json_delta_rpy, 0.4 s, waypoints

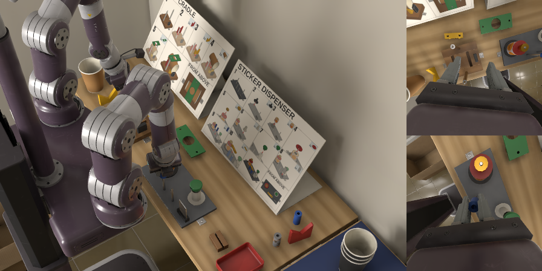R 270 4 113, 8 33 -94, 97 -24 -1, 21. L 318 271 196, 32 -14 -94, -42 -91 -1, 60. Base. Camera -166 -949 1504, 34 55 -76, 85 -53 -1

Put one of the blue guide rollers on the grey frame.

{"right": {"position": {"x": -0.3, "y": -0.1, "z": -8.9}, "rotation": {"roll": -0.1, "pitch": 0.1, "yaw": 0.0}, "grip": 0.00}, "left": {"position": {"x": 0.2, "y": 0.0, "z": -0.1}}}
